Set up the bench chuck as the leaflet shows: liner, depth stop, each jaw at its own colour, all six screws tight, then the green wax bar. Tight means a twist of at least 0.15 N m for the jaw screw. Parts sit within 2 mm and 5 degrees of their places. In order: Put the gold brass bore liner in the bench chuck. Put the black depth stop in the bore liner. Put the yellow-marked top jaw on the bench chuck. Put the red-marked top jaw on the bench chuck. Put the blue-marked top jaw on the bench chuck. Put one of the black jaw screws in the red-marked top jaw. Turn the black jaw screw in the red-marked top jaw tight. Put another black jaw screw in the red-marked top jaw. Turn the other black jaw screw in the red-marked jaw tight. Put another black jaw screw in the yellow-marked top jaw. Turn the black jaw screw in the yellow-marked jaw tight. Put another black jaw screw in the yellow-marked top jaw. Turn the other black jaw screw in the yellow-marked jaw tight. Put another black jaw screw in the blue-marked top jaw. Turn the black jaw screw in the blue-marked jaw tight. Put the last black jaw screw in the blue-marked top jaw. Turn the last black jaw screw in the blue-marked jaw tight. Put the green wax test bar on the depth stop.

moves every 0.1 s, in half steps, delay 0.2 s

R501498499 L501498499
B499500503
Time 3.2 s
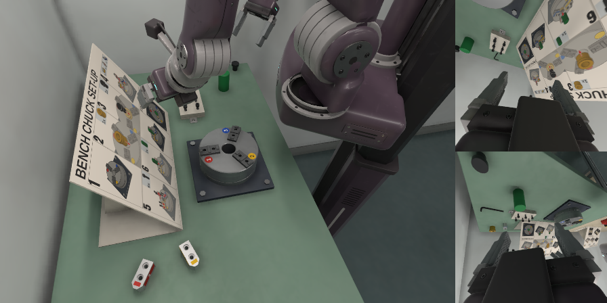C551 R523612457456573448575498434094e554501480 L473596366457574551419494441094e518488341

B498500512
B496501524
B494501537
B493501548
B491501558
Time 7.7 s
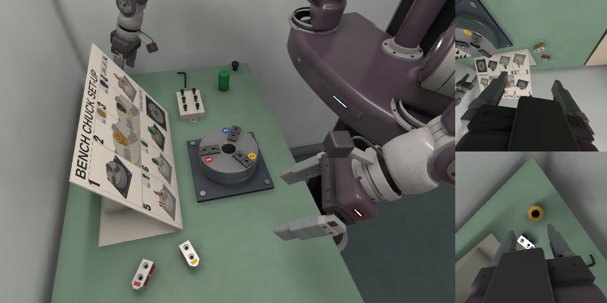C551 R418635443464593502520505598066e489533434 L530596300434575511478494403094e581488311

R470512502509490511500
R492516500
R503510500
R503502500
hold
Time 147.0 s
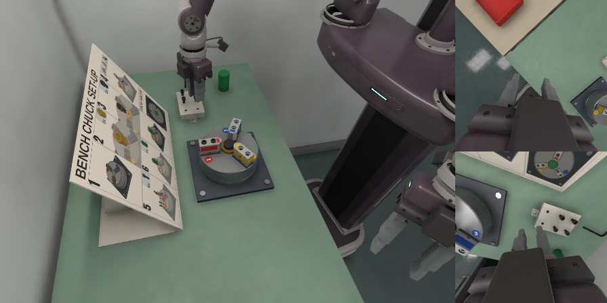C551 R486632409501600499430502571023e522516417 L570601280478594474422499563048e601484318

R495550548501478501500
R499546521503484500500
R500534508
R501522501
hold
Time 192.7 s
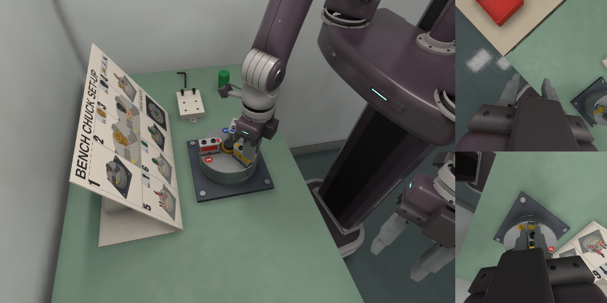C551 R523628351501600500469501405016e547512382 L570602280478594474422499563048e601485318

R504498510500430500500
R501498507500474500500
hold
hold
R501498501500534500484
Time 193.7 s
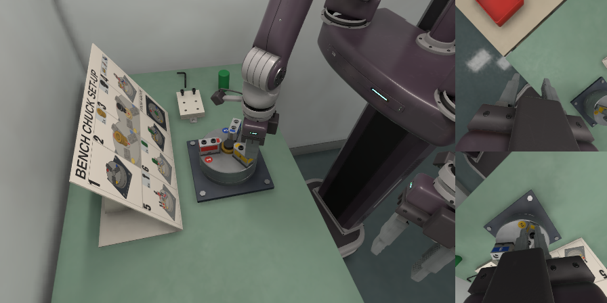C551 R523627351501600500470501405013e547512382 L570601280478594474422499563048e601484319

R496500499503620500500
R493500499503622500500
R492500500500622500500
R492500503500612500500
R494500503500572500500
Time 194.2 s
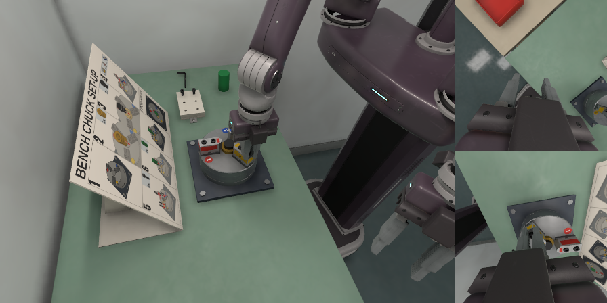C551 R521627350502600501401502486010e546513381 L570601280478594474422499563048e601484319

hold
hold
hold
R501498501500466500515
R504496501499430501505
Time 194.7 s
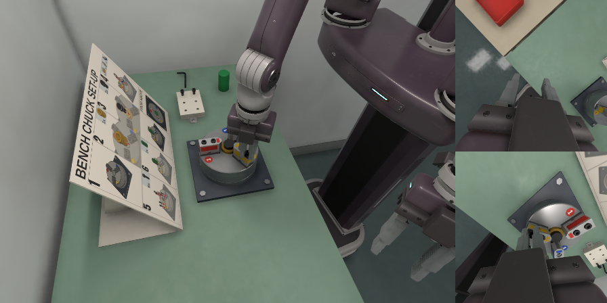C551 R521627350502600500404502529010e545513381 L570601280478594474422499563048e601485318

R507496504499402501500
R510498504499386501500
R511498506499380501500
R510498507499380501500
R507498510500380500500
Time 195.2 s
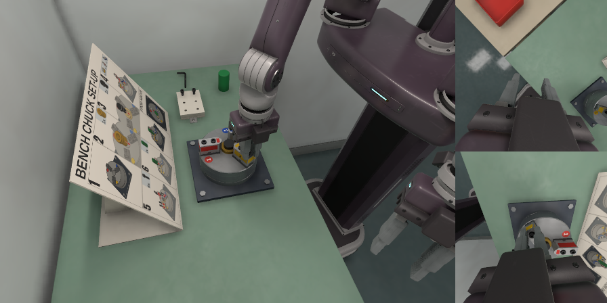C551 R522627350501600501417501445015e547512381 L570601280478594474422499563048e601485318

R506500511499378499500
R504500513499380499500
R502500513499388501500
R502500510500430500500
hold
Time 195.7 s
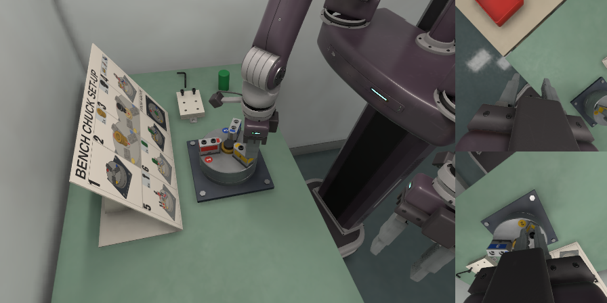C551 R523627352501600500512500401016e547512382 L570602280478594474422499563048e601484318

R503500506
R501500504500500500500
hold
hold
R501498501500534500484
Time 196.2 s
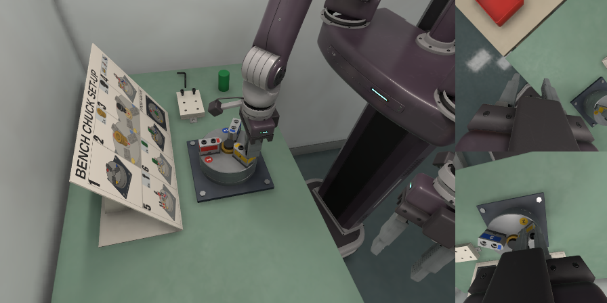C551 R523628352501600501523500403016e547512382 L570601280478594474422499563048e601484319

R501498499500570500500
R500498497501596499500
R499500499501614499500
R497500497503622500500
R496500499503622500500
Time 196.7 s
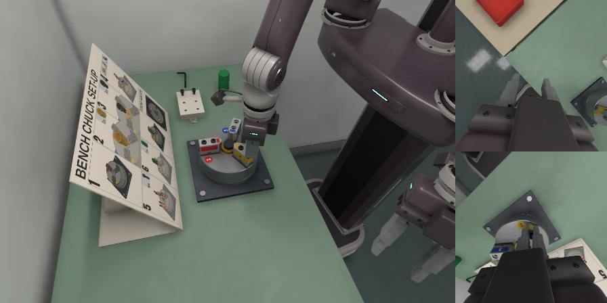C551 R523627350502600500459501409010e547512382 L570601280478594474422499563048e602484319

R494500500501622499500
R493500501501622499500
R492500506503624500500
R492500506503614500500
R496500507503572500500
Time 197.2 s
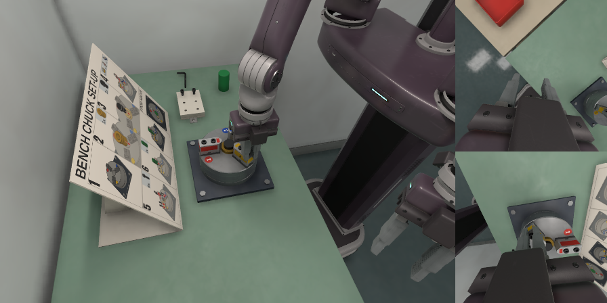C551 R521628349502600500400502497010e546513381 L570601280478594474422499563048e601484319

R499500507500528500500
hold
hold
R503498506501468501515
R506496506501432501505
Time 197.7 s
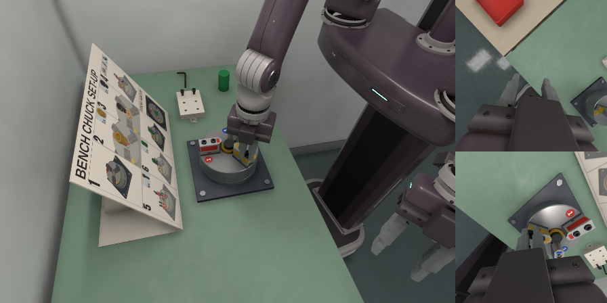C551 R520628349502600500404502529010e545513381 L570601280478594474422499563048e601484319

R507496504500404500500
R510498504500388500500
R510498504499380501500
R509498506497380500500
R509500508499380499500
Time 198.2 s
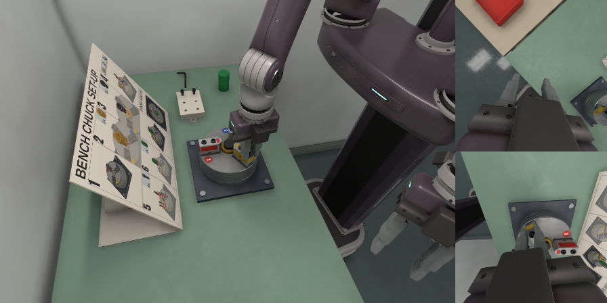C551 R522627350501600501417501445015e546512381 L570602280478594474422499563048e601485318

R506500511499380501500
R504500513499378501500
R503500511500386500500
R503500508500430500500
hold
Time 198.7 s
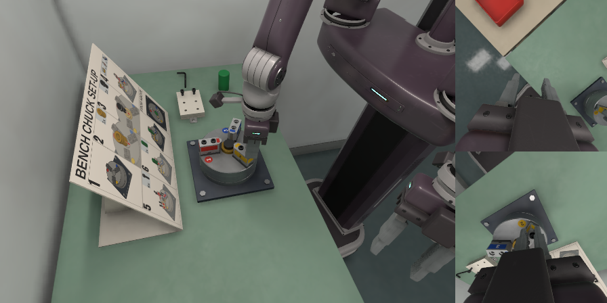C551 R523628352501600501512501401016e547512382 L570602280478594474422499563048e601484318

R501498504500496500500
hold
hold
R500498500499534499484
R500498497500570500500
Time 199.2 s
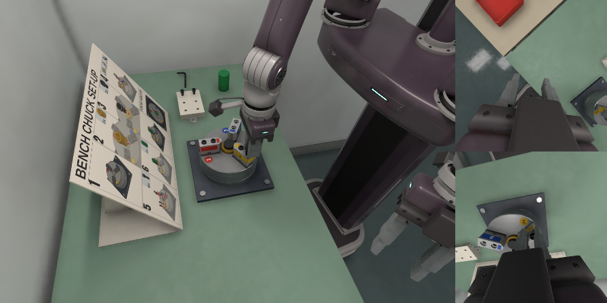C551 R523628352501600501523501403016e547512382 L570602280478594474422499563048e601485318

R499498496500598500500
R500500497501614499500
R497500497501622499500
R496500499501622499500
R494500500503622500500
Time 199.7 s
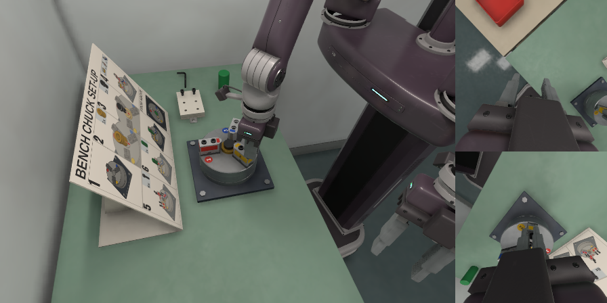C551 R523628350502600500440501420010e547512381 L570601280478594474422499563048e602484319

R493500501503622500500
R492500503501622499500
R492500506501612499500
R494498506501572499500
R497498506501528501500
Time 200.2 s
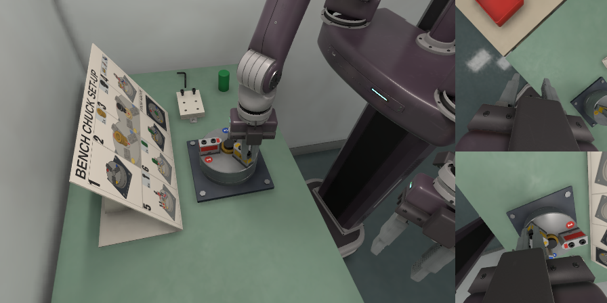C551 R521628349502600500400502507010e546513381 L570601280478594474422499563048e601484319

R500498506501506501500
hold
hold
R503498506500466500515
R506496506500430500505
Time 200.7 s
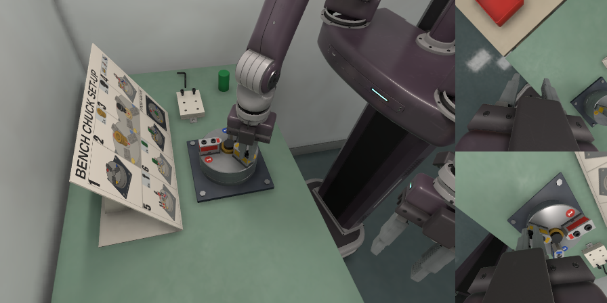C551 R520628349502600500404502529010e545513381 L570601280478594474422499563048e601484319

R509496506499404501500
R510498504499388501500
R510498504499380501500
R509498506500380500500
R507498510500378500500
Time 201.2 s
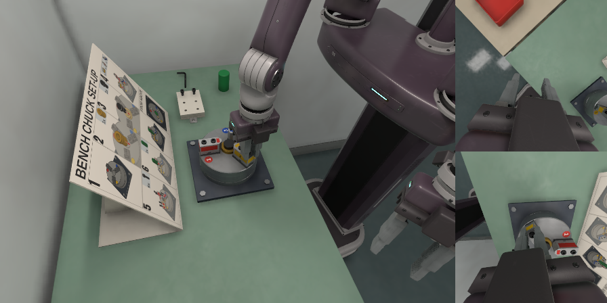C551 R522627350502600500411501455015e546513381 L570601280478594474422499563048e601485319

R506500511499380501500
R503500511497380500500
R503500511499386499500
R503500508500430500500
R503498506500476500500
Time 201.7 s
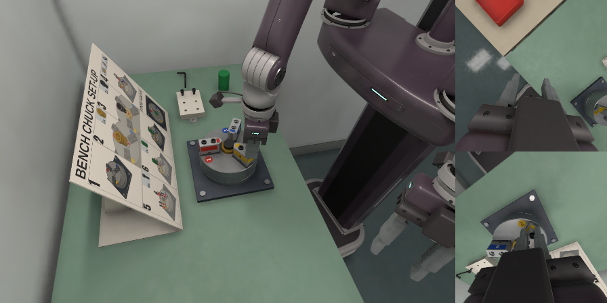C551 R523628352502600500512500401016e547512382 L570601280478594474422499563048e601484318

R501498504500496500500
hold
R500500503500506500484
R500498500500534500500
R501500501500568500500
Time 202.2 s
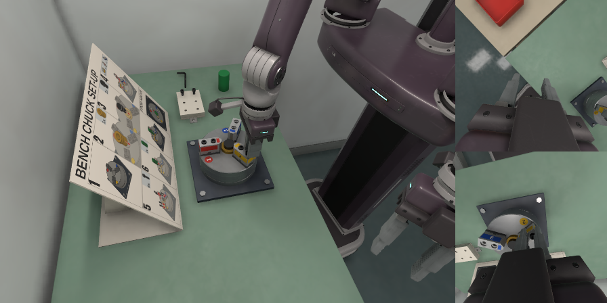C551 R523628352502600500522500402011e547512382 L570602280478594474422499563048e601485318

R501500499500596500500
R500500497501614499500
R497500497501620499500
R496500499501620499500
R494500500501624499500
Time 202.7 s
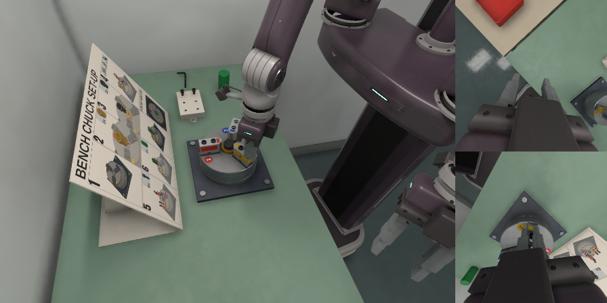C551 R523628350502600500440501420010e547512381 L570601280478594474422499563048e602484319

R493500501501622499500
R492500503503622500500
R492500506503614500500
R494500506501572499500
R497500506500528500500
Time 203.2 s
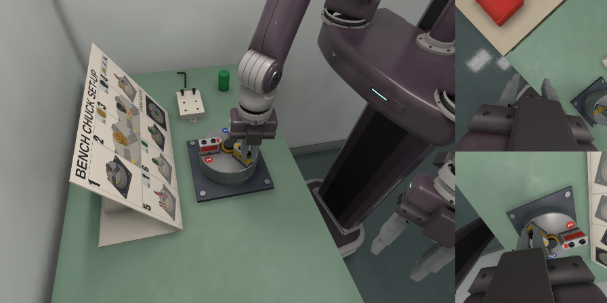C551 R521628349501600500401501517010e546513381 L570601280478594474422499563048e601484319

hold
hold
R501498504500468500514
R504496504500432500505
R507496504499404501500
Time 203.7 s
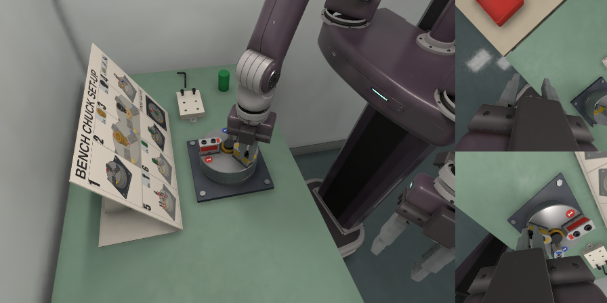C551 R521628349502600500403502526013e545513381 L570601280478594474422499563048e601485319

R511498503499388501500
R511498506499382501500
R510498507499380501500
R507500510499380501500
R504500510499380501500
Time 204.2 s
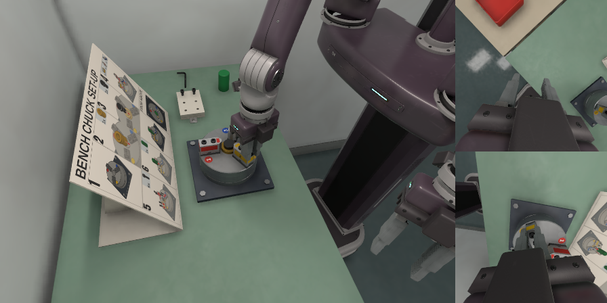C551 R523628350502600500431501427015e546512381 L570602280478594474422499563048e601485318

R503500511499380501500
R503500511499388501500
R503500508500430500500
R501498504500474500500
R500498503
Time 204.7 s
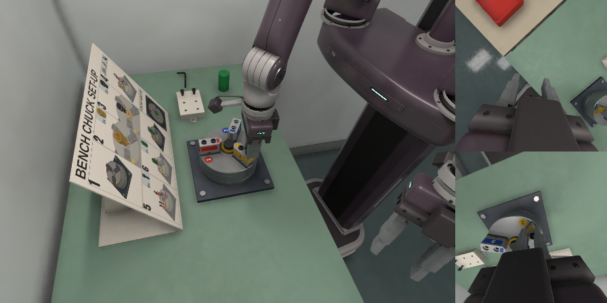C551 R523628352501600500518500402015e547512382 L570601280478594474422499563048e601485318

hold
R500498503500506500484
R501498501500534500500
R503500500500566500500
R501500499501596499500
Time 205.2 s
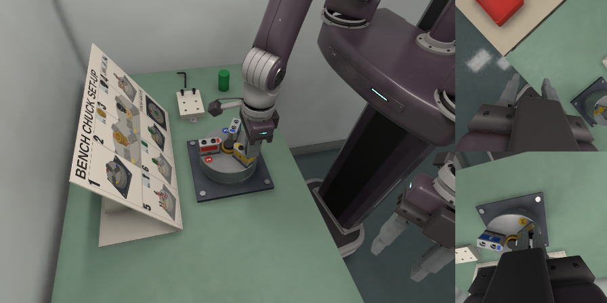C551 R523628352501600500513500401011e547512382 L570602280478594474422499563048e601485318

R500500497501612499500
R497500497501618499500
R496500499501620499500
R493500499501624499500
R493500501501622499500
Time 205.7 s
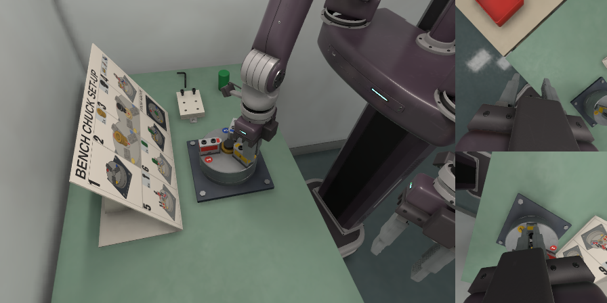C551 R522628350502600500424501436010e546513381 L570601280478594474422499563048e601484319

R492500503503622500500
R492500503503612500500
R494498506500572500500
R499498504500526500500
hold
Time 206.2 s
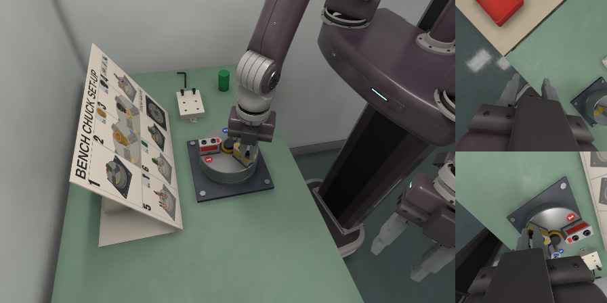C551 R521628349502600500404502527010e545513381 L570601280478594474422499563048e601484319

hold
R503498503499468501515
R506496503499430501505
R507496504499404501500
R510498504500388500500
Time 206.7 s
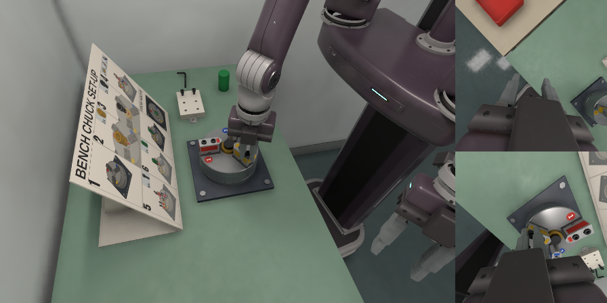C551 R521628350501600500401501513019e545513381 L570601280478594474422499563048e601484319

R510498507500382500500
R509498508499378501500
R506500508499378501500
R506500508499380501500
R504498510499380501500
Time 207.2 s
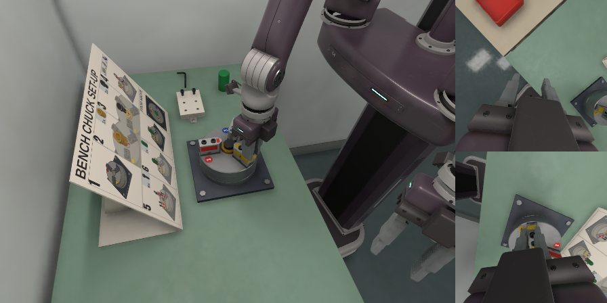C551 R523628351501600500449501414015e547512381 L570602280478594474422499563048e601485318

R503498511499386501500
R502500510500430500500
R500500506500474500500
hold
hold
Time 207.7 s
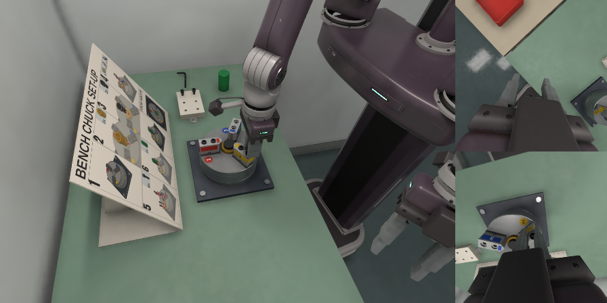C551 R523628352501600500523500403016e547512382 L570601280478594474422499563048e601485318

R503498500500534500484
R503498497501570499500
R501500499500598497500
R500500497500614500500
R497500497501620499500
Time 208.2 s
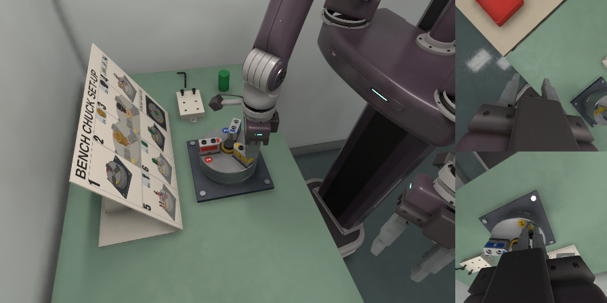C551 R523628351501600501490501400010e547512382 L570602280478594474422499563048e601484318

R496500499501616499500
R497500500501588499500
R497500503500560500500
R497500503500544500500
R497500503501540499500
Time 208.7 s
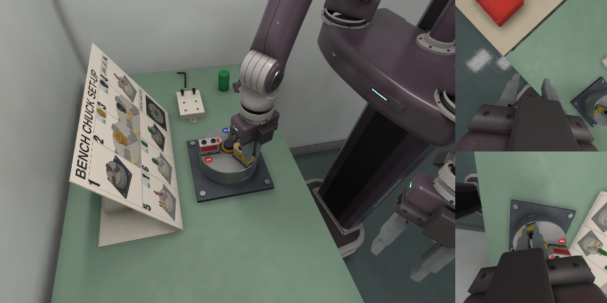C551 R522628350502600500412501453010e546513381 L570601280478594474422499563048e601484319

R497500503503540500500
R497500503501546501500
R496498504500574500500
R493498504500596500500
R494498506501568499500
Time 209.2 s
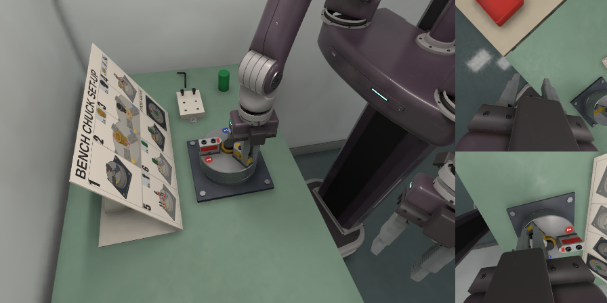C551 R521628349501600500401501490010e546513381 L570601280478594474422499563048e601485319

R499498504500526500500
hold
hold
R503498503500466500515
R506496503500430500505
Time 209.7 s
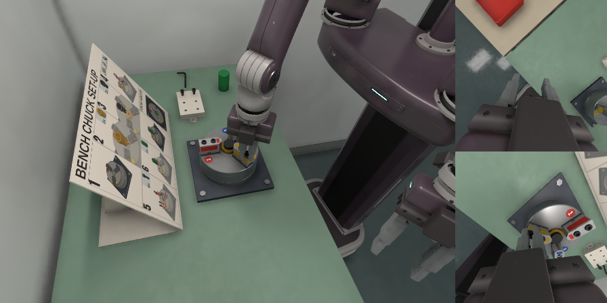C551 R520628349502600500404502529010e545513381 L570601280478594474422499563048e601484319

R507496504499402501500
R510498504499388501500
R511498506499380501500
R510498507499380501500
R506498508499380501500
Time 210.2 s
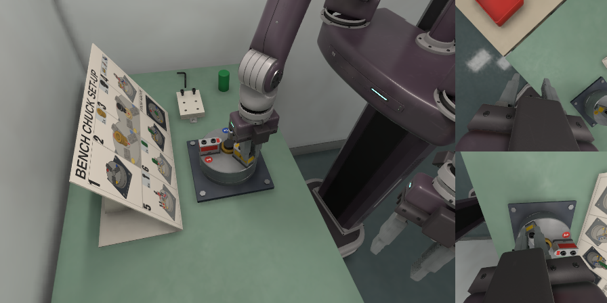C551 R522628350502600500411501454015e546513381 L570601280478594474422499563048e601485318

R504498510499380501500
R503500511499378501500
R503500511500388500500
R500500508500430500500
R500500506500474500500
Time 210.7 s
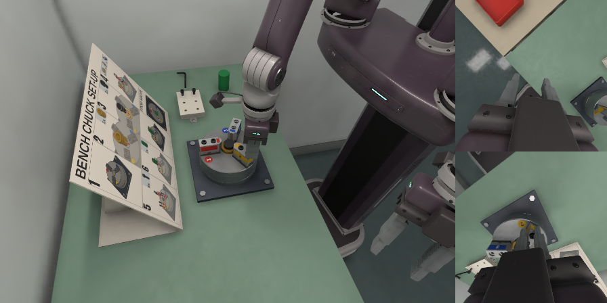C551 R523628352502600500511500401015e547512382 L570601280478594474422499563048e601485318

hold
hold
R501498499500534500484
R501498496500570500500
R501498499500596500500
